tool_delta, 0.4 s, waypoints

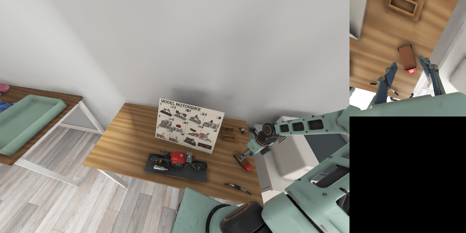R 440 731 311, -1 100 0, 92 1 39, 74. Base. Camera 803, 0 76 65, 100 0 0

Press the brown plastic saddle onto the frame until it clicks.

R500500508500500500500 B500500500
